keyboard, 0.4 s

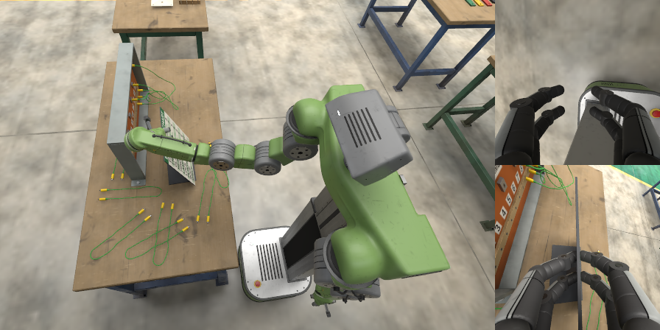R -293 1012 708, 14 77 62, 92 -33 20, 0, tips 18 -4 145, 18 9 146, -18 9 146, -18 -4 145. L 526 1541 74, 29 96 -7, -95 27 -14, 40, tips 18 28 147, 18 -28 147, -18 -28 147, -18 28 147. Base. Camera 2112, 7 87 49, 100 -8 0

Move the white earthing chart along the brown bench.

R> a1 r4 i1 e3 l7
